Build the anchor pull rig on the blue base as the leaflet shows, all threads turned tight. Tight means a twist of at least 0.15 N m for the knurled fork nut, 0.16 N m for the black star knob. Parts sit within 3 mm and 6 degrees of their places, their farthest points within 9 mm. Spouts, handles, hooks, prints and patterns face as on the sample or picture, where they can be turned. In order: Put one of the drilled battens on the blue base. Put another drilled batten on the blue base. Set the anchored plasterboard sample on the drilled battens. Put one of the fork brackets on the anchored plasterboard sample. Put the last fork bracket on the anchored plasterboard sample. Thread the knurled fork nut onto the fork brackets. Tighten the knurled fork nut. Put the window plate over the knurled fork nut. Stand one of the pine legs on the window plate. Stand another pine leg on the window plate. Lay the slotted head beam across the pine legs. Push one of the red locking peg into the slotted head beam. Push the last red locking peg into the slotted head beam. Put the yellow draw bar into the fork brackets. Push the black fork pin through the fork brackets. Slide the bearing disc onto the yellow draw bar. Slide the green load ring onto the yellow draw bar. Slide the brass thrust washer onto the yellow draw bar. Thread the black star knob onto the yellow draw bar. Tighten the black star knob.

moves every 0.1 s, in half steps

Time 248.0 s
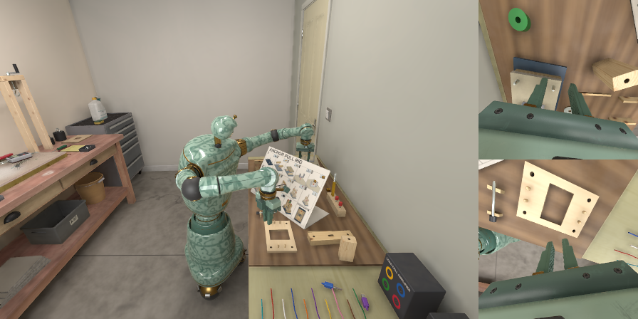C523 R521658443500600499554499416017e449606435 L600658591500600501402500520042e559628645

L551524393498506498500
L551524394498506498500
L551524393498506500500
L552524392498506500500
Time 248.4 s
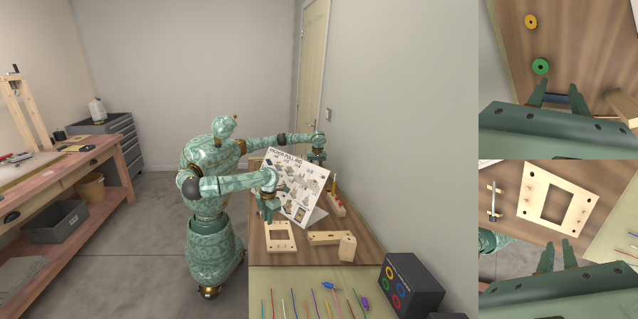C523 R522658443500600499554499416017e449606435 L613664564499600500403499525042e568628622

L552524392498506498500
L551526395498506498500
L546532407498506498500
L535538426
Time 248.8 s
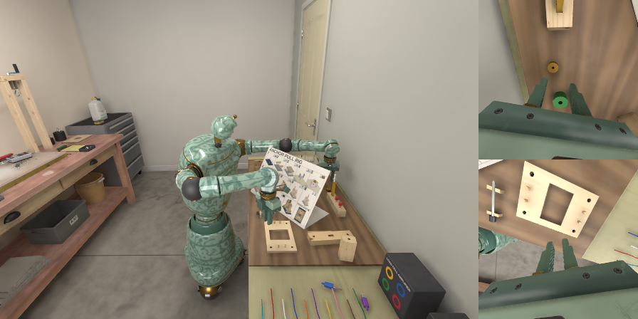C523 R522658443500600499554499416017e449606435 L624671543499600500404499529042e569628592

L519540460
L505538489
L502522500
L500506500
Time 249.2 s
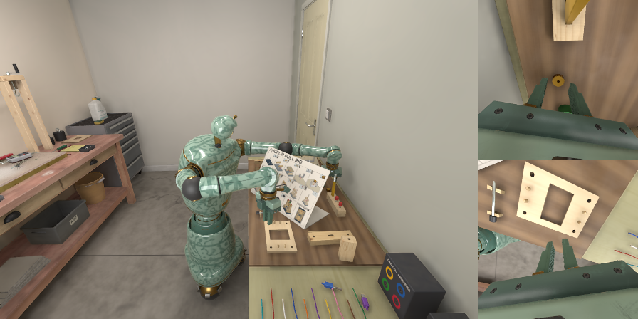C523 R522658443500600499554499416017e449606435 L625677540500600500404500529042e567630583

hold
hold
hold
L498510502500502498500
L498520500
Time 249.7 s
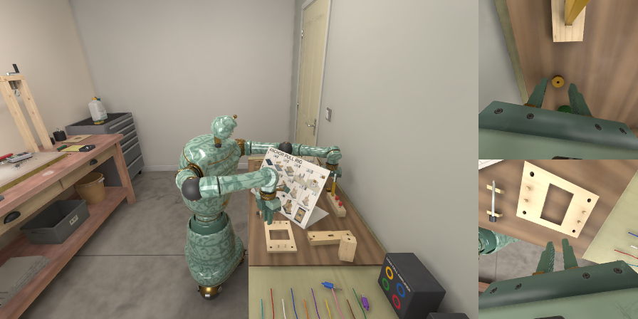C523 R521658443500600499554499416017e449606435 L625678540501600500405501530042e568631584

L500524500
L498522500
L498512500
L500502502
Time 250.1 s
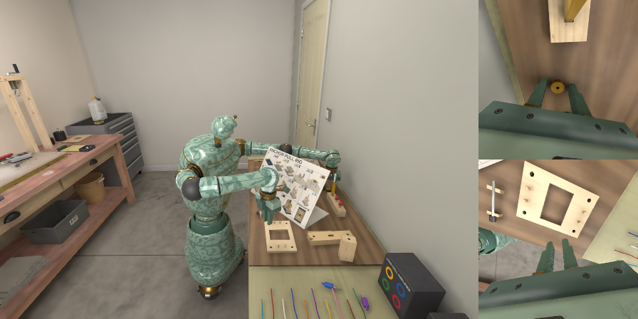C523 R522658443500600499554499416017e449606435 L625683539501600500405501530042e568634584

hold
hold
L498500500500502500460
L498498500500502500460
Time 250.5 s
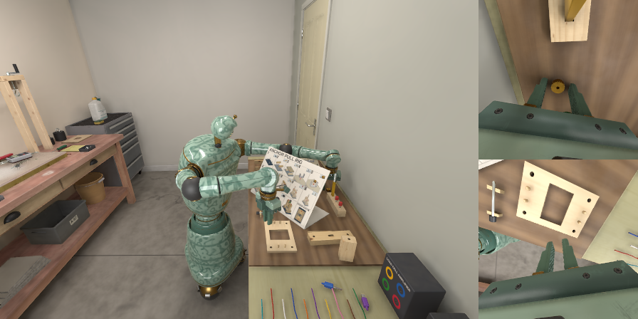C523 R522658443500600499554499416017e449606435 L625683539501600500405501531037e568634584

L500498502500500500462
L500498502
hold
L498498500
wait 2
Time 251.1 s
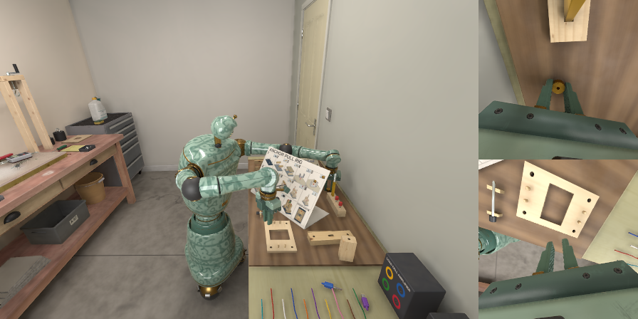C523 R522658443500600499554499416017e449606435 L625683539501600500405501531022e568634584

L500480502
L499460506500498500500
R498498500 L495450528500484500500
L493448556500470500500
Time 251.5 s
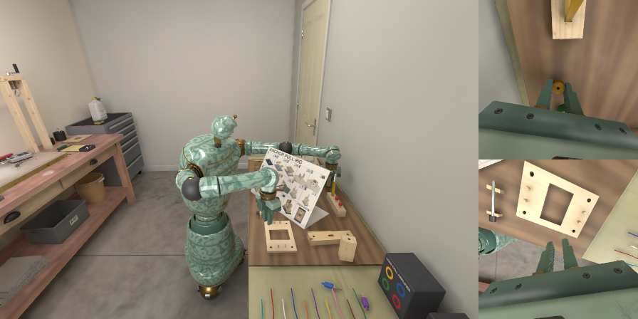C523 R522658443500600499554499416017e449606435 L625677540501600500404501529022e568631588

L491454586498456500500
L487464605500444500500
L486468615500438502500
L486468615500438502500
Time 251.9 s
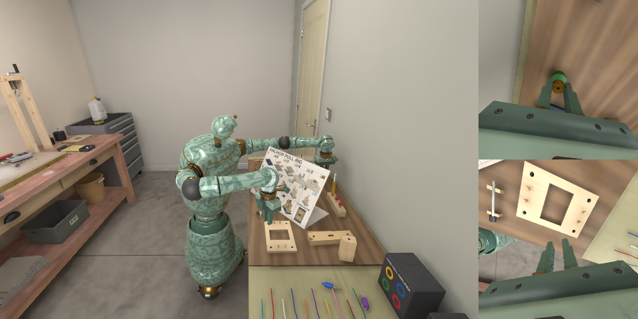C523 R522658443500600499554500416017e449606435 L623668560502600500400502493022e570629612

L486468615500438502500e479482602
L486466613500438502500e474478594
L486466613500438502500e472486583
L486468615500438502500e468484579
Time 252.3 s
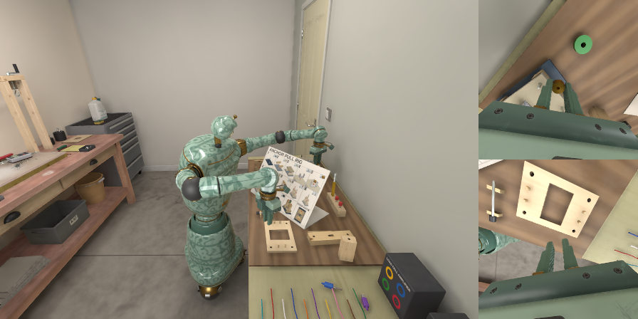C523 R522658443500600499554500416017e449606435 L620660588502600499418501443022e565626632

L486468615500438502500e465486572
L486474611500440500500e466492564
L489498591500450500500e469496555
L492526567502462502500
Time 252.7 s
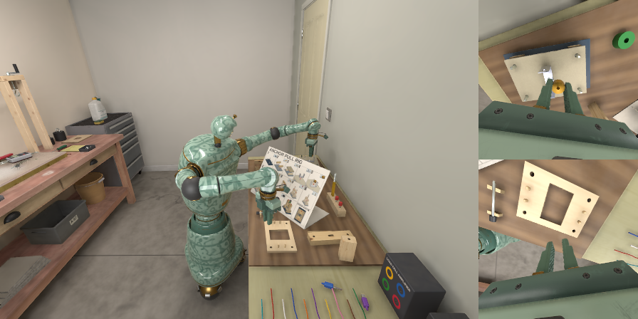C523 R521658443500600499554499416017e449606435 L617657611502600499450500414022e557624647

L496538536502480502500
L497536512
L498520502
hold
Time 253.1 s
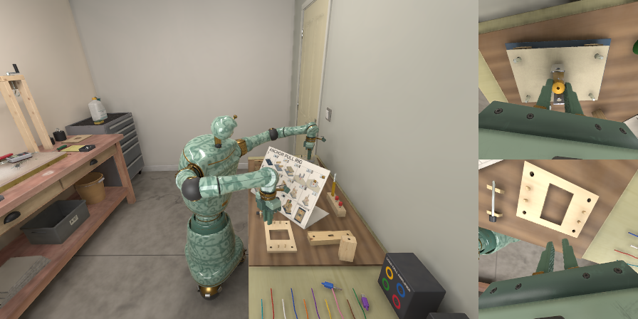C523 R522658443500600499554499416017e449606435 L617664616501600500458500409022e555627650

hold
L498498500
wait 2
L500502500
L500506498
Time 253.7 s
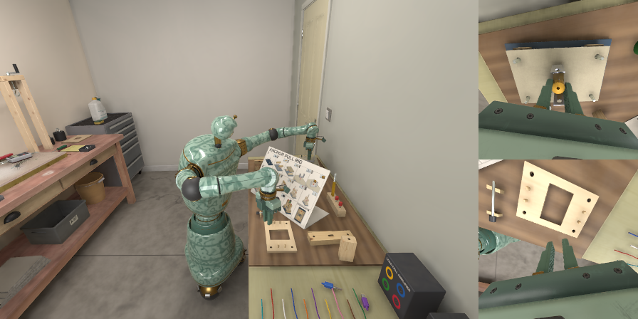C523 R522658443500600499554499416017e449606435 L617665616501600500457500410022e555627650

L500506498
L498506500
L498508500
L500506500
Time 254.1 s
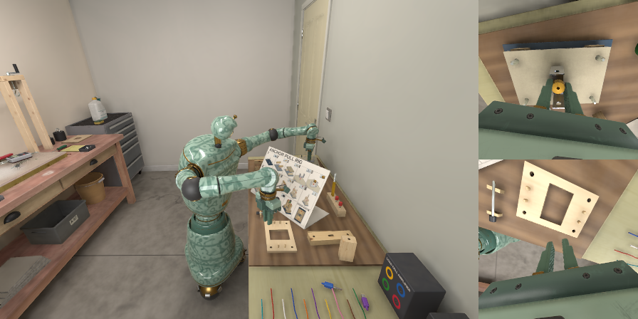C523 R522658443500600499554499416017e449606435 L617666616501600500457500410022e555628651

L498506500
hold
hold
hold
hold
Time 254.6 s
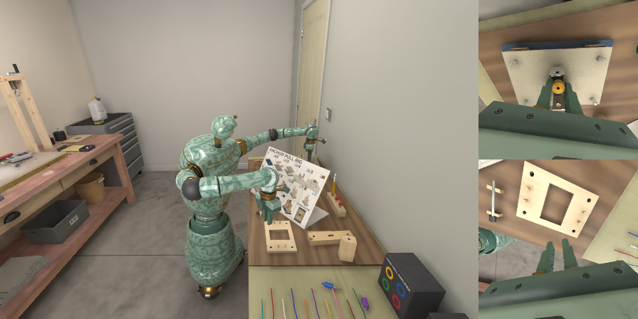C523 R522658443500600499554499416017e449606435 L617667616501600500457500410022e555628651

L498502500
L498506500500508500500
L500506500500546500500
L500502500500586498500
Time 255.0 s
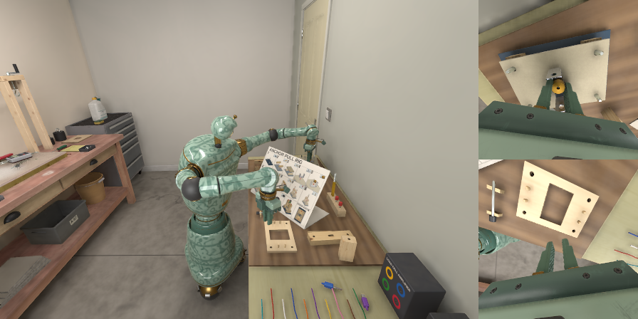C523 R521658443500600499554499416017e449606435 L617668615501600500437500423022e555628651

L500500500500604498500
L500500502500608500500
L500500502500610500500
L500500502500608500500
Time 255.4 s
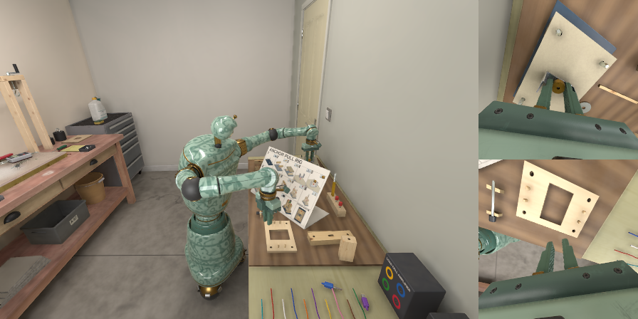C523 R521658443500600499554499416017e449606435 L617668615501600499401501484022e555628651

L500500500500608500500
L500500500500608500500
L500500500500608498500
L500500500500608498500
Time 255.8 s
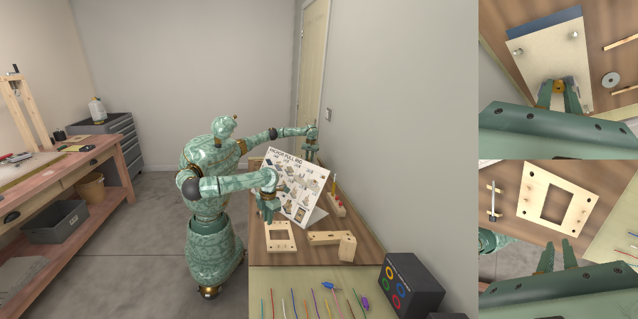C523 R522658443500600499554499416017e449606435 L617668615501600499429501570022e555627651

L500500502500608500500
L500500500500608500500
L500500500500608498500e500488502
L498500500500610500500
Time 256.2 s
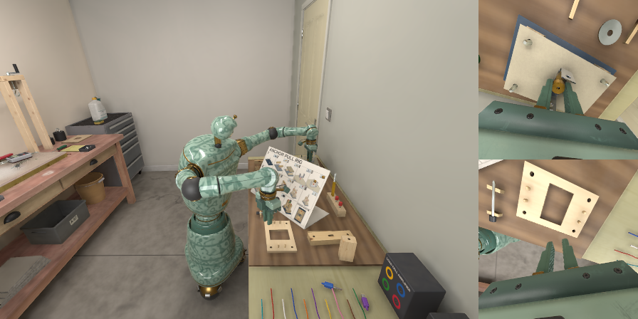C523 R521658443500600499554499416017e449606435 L617668615501600499504500600022e554625651

L498500502500610500500
L498500500500608500500
L500500500500608500500
L500500500500608500500
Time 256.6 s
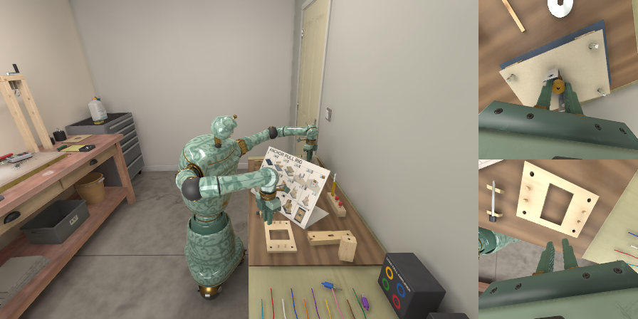C523 R521658443500600499554499416017e449606435 L617668615501600500577499564022e554624651

L500500500500608500500
L498500500500608500500
L498500500498608500500
L498500500500608500500
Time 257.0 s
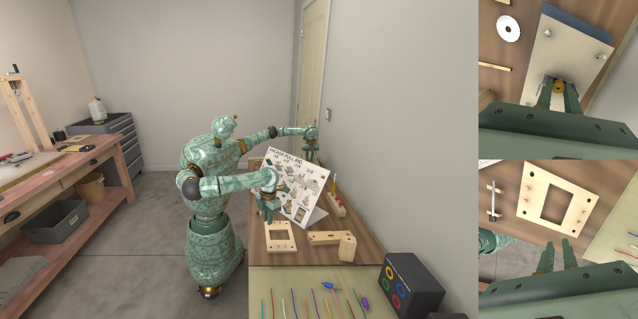C523 R522658443500600499554499416017e449606435 L617668615501600499599499487022e554624651

L498500500500608500500
L498500500500608500500
L498500500500608500500
L498500500500602500500e498490502
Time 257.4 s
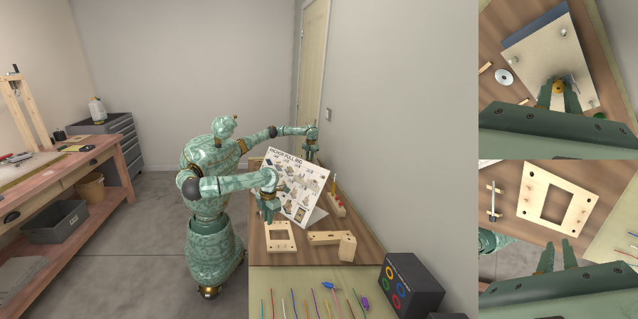C523 R522658443500600499554499416017e449606435 L617668615501600500565499424022e554623651

L498500500500562500500
L498500500500520500500
hold
hold
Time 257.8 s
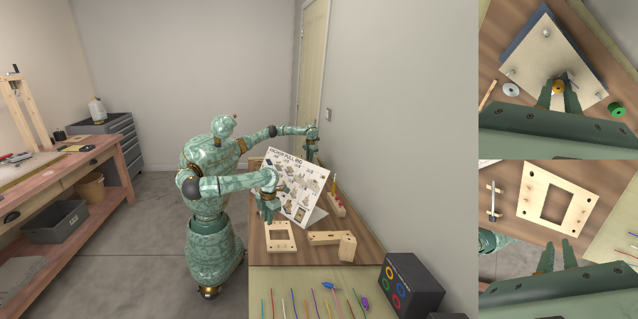C523 R522658443500600499554500416017e449606435 L617668615501600500542499409022e554622651

L498500502500500500510
L498500502500500500504
L500498500500498500500
L500488500500494500500
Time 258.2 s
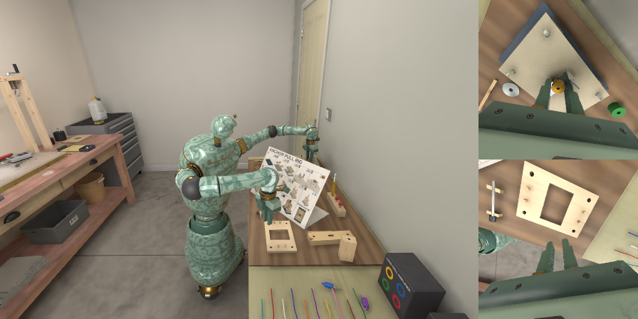C523 R522658443500600499554499416017e449606435 L617668615501600500543499410026e554622651

L498482500500484500500
L498484500500450500500
L500490500500418500500
L500496500500400500500
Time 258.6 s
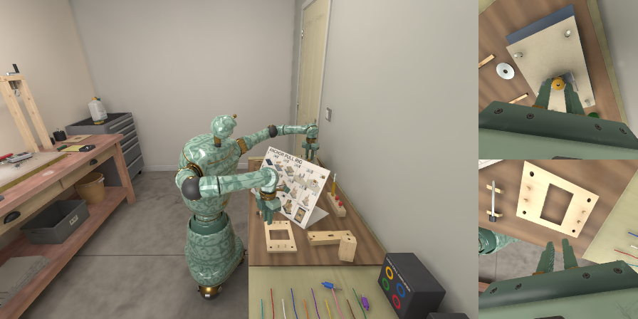C523 R521658443500600499554499416017e449606435 L617665615501600500572499430026e554621651

L500498502500394500500
L498498502498392500500
L498498500498390500500
L498500500500390500500
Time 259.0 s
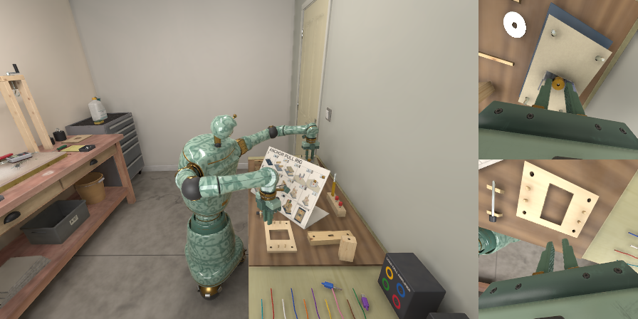C523 R522658443500600499554499416017e449606435 L617665615501600499599499516026e554623651

L500500500500390500500
L500498500500390500500
L498498502500390500500
L498500502500390500500
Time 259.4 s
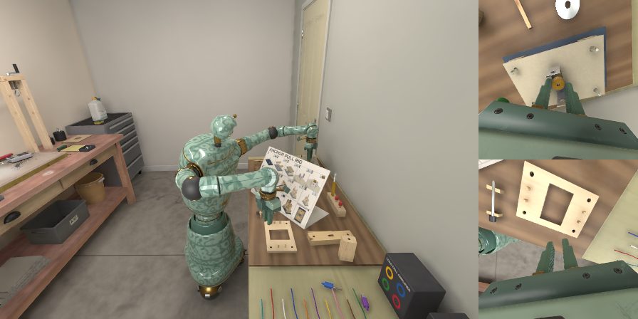C523 R522658443500600499554499416017e449606435 L617665615501600499562500579026e554624651

L500500500500390500500e500498502
L500498500500390500500
L498496500500390500500
L498498502500390500500
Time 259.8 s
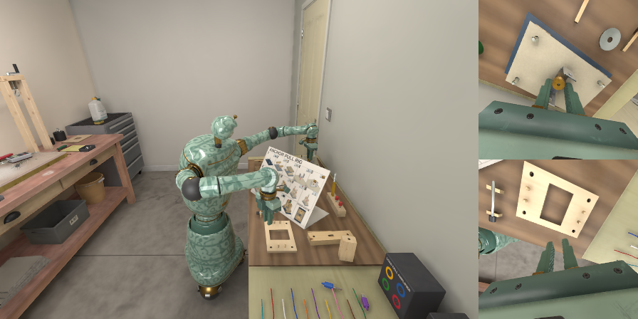C523 R522658443500600499554499416017e449606435 L617665615501600499472501596026e555625651

L498500502500390500500
L500500500500390500500
L500500500500390500500
L498498500500390500500
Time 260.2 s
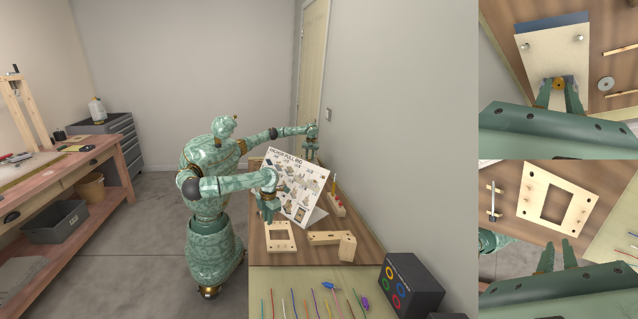C523 R522658443500600499554499416017e449606435 L617665615501600500409501542026e555626651

L498498500498390500500
L500500502498390500500
L498500502500390502500
L498498500500390502500
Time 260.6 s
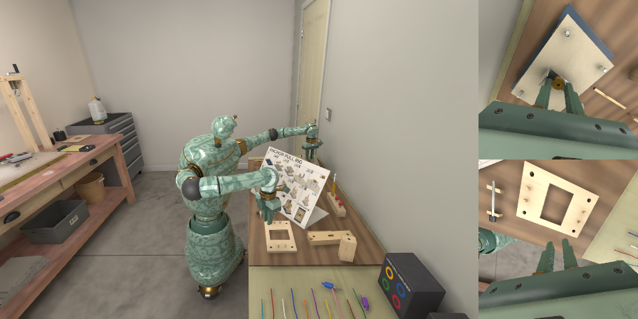C523 R522658443500600499554499416017e449606435 L617665615501600499408501460026e555628651

L500498500500390500500e500500500
L500502500500390500500
L498506500500398500500
L498512500500438500500
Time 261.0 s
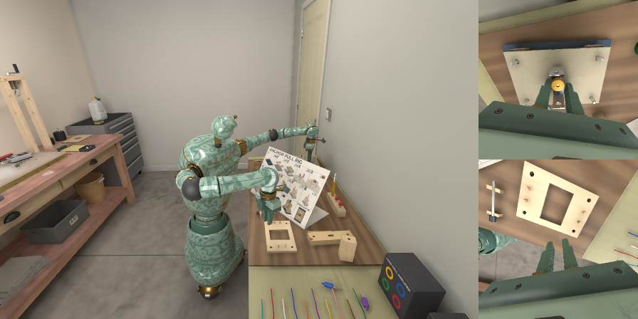C523 R522658443500600499554499416017e449606435 L617666615501600500457500410026e555629650

L498514502500478500500
L498510502
hold
hold
hold
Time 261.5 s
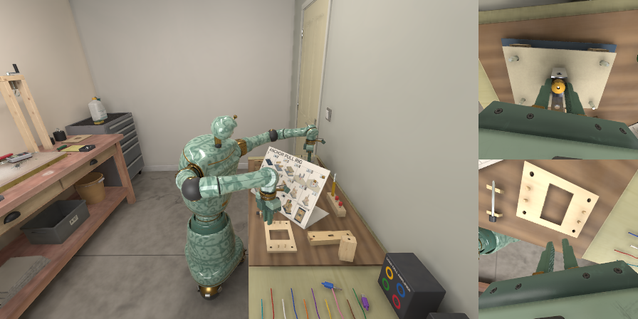C523 R522658443500600499554499416017e449606435 L617668615501600500466500406026e555630651

L500498500500500500474
hold
hold
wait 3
L500498500500526500500
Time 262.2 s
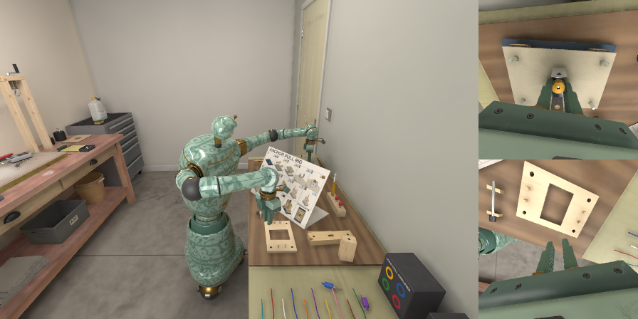C523 R522658443500600499554499416017e449606435 L617668615501600500466500406022e555630651

L500500500500572500500
L498500500500600500500
L498500500500608500500
L498500500500610500500
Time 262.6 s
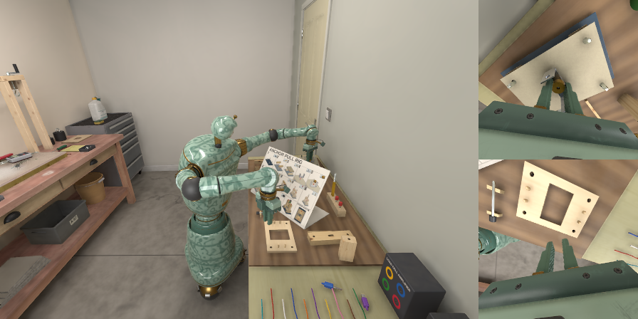C523 R522658443500600499554499416017e449606435 L617668615501600500421501439022e555629651

L498500500500610500500
L498500500500610500500
L498500500500610500500
L498500500500610500500
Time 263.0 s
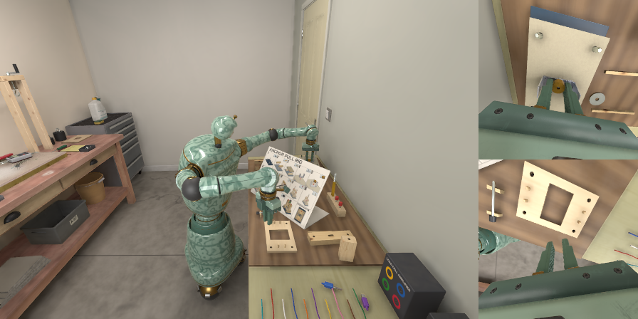C523 R522658443500600499554499416017e449606435 L617668615501600500404501529022e555628651

L498500500500612500500
L498500500500612500500e498490502
L498500500500610500500
L498500500500610500500
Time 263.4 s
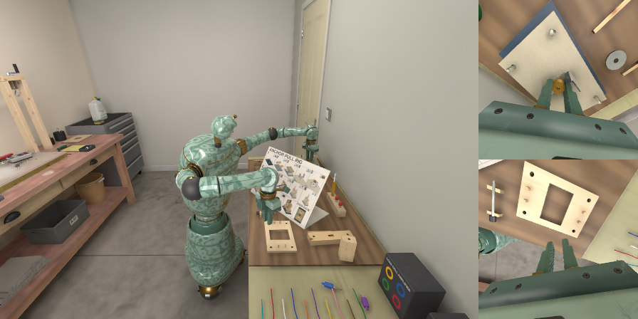C523 R522658443500600499554499416017e449606435 L617668615501600500459501591022e555626651

L498500502500610500500
L498500502500610500500
L498500502500610500500
L498500500500610500500
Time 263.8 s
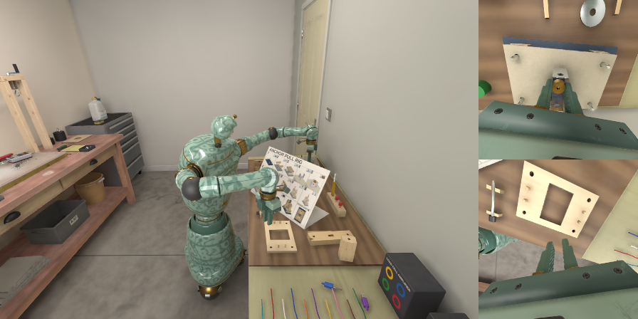C523 R521658443500600499554499416017e449606435 L617668615501600499541500591022e554626651

L498500500500610500500
L498500500500610500500
L498500502500610500500
L498500502500610500500
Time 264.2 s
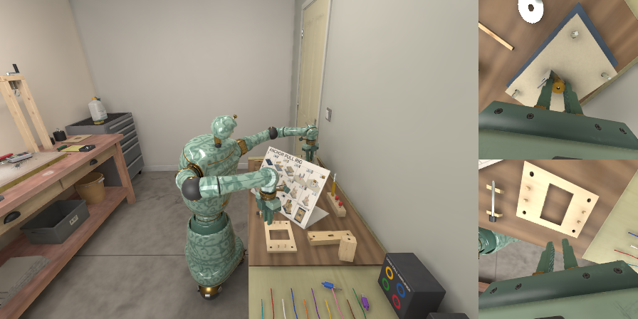C523 R522658443500600499554499416017e449606435 L617668615501600500595499530022e554625651

L498500502500610500500e498490504
L500500502500610500500
L500500502500610500500
L500500502500610500500
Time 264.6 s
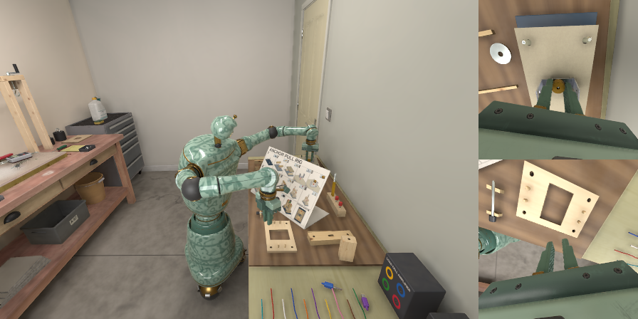C523 R521658443500600499554499416017e449606435 L617668615501600500586499448022e554623651

L500500502500610500500
L500500500500586500500
L500500500500540500500
hold
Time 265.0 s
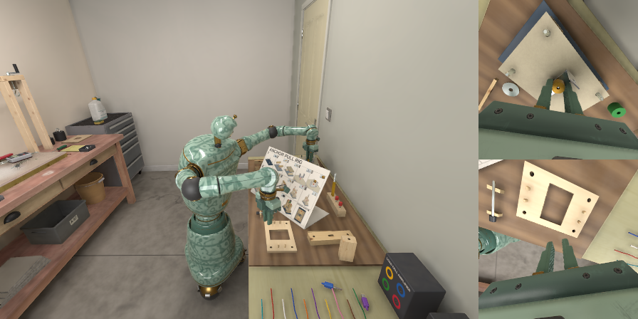C523 R521658443500600499554499416017e449606435 L617668615501600500542499409022e554623651

hold
L500500502500500500510
L500500502500500500504
L498498500
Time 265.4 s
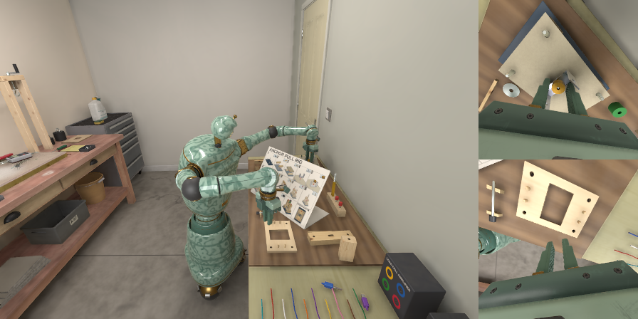C523 R522658443500600499554499416017e449606435 L617668616501600500541499409032e554623651

L498488500500494498500
L500480500500482498500
L500484500498452500500
L498490500498420502500
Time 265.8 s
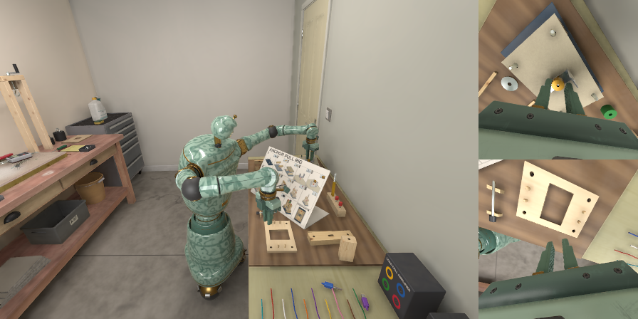C523 R521658443500600499554499416017e449606435 L617666615501600499558498418026e554622651

L498496502500400500500
L498498500500392500500
L498498500500390500500
L500500502500390500500e500500502
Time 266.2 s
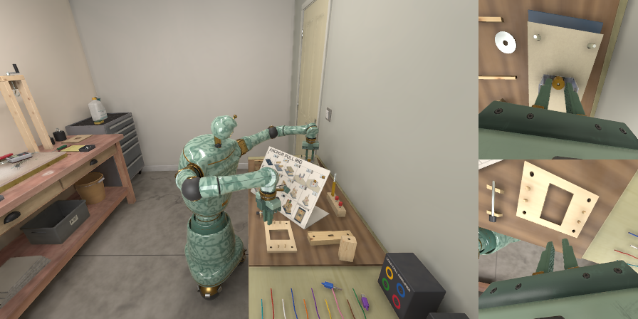C523 R522658443500600499554499416017e449606435 L617665615501600499599499485026e554624651

L500500500500390500500
L500498500500390500500
L498498500500390500500
L498498500500390500500
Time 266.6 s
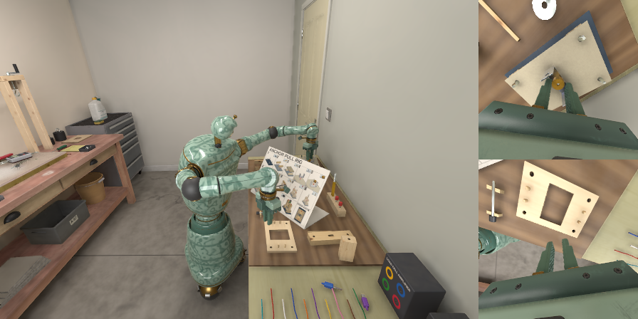C523 R522658443500600499554499416017e449606435 L617665615501600500577499564026e555624651

L500500502500392500500
L498500500498392500500
L498498500500390500500
L500498502500390500500
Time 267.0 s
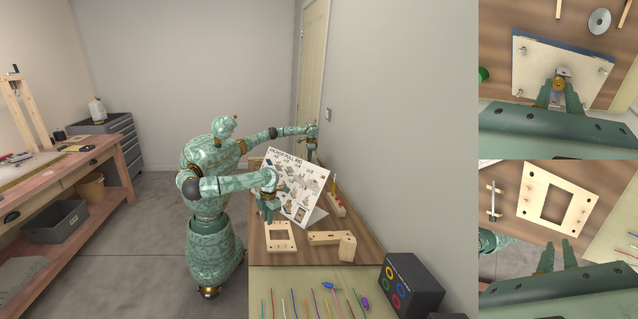C523 R522658443500600499554499416017e449606435 L617665615501600499504501600026e555626651

L500500500500390500500
L498500500500390500500
L498498500500390500500e500500500
L498498502500390500500
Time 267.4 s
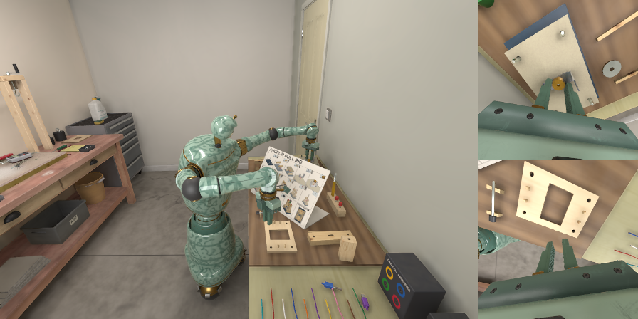C523 R522658443500600499554499416017e449606435 L617665615501600499428501569026e555627651

L500498502500390500500
L500500500500390500500
L500500498500390500500
L498498500500390500500
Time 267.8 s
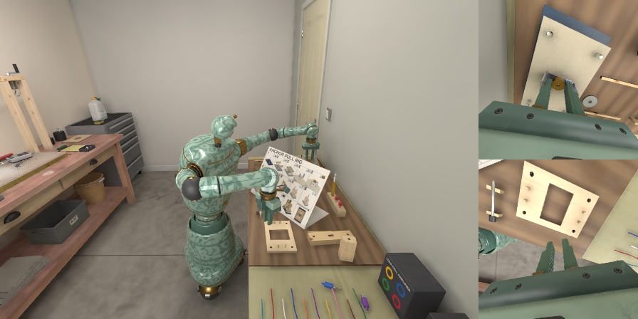C523 R522658443500600499554499416017e449606435 L617665615502600500400501492026e555628650

L498498502498390500500
L498500502498390500500
L498502500500390502500
L500506500500398502500e500500500
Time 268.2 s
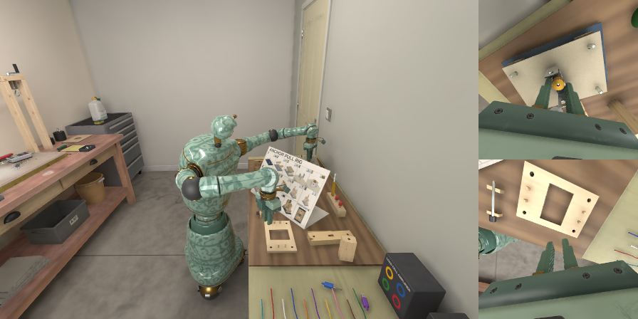C523 R522658443500600499554499416017e449606435 L617665615501600499432500427026e555630650

L500512500500438500500
L498514502500478500500
L498508502
hold
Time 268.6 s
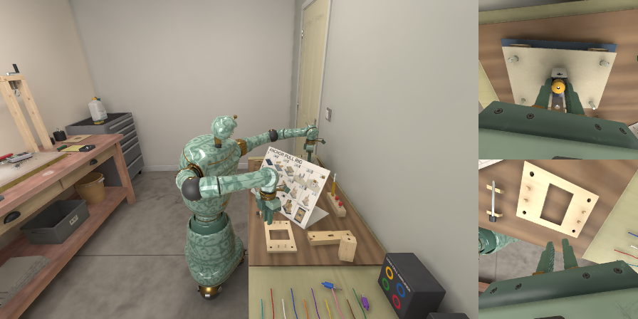C523 R522658443500600499554499416017e449606435 L617668616501600500465500406026e555630651

hold
L498500500500502498474
hold
L500498500500500500500
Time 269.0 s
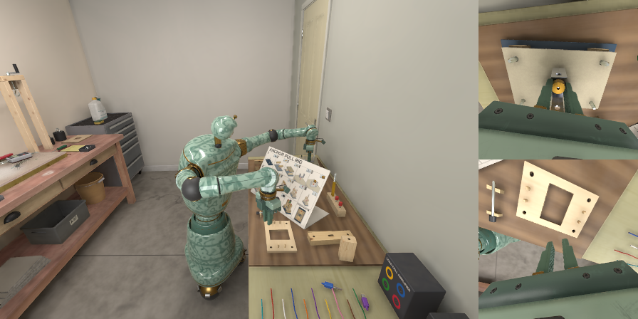C523 R522658443500600499554499416017e449606435 L617668615502600500465500406022e555630651

hold
hold
hold
L498498502500508500500
L498498502500546500500
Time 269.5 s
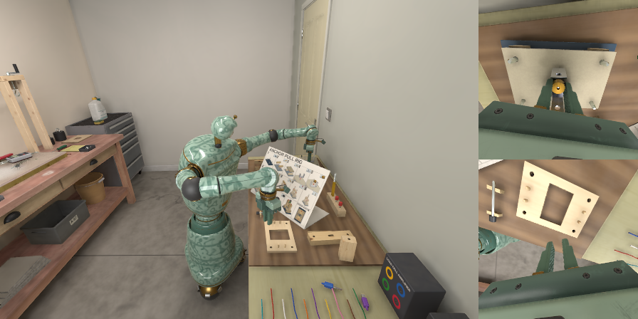C523 R522658443500600499554499416017e449606435 L617668615501600500462500407022e555630651

L498498500500588500500
L498498500500606500500
L498498500500610500500
L498498500500610500500
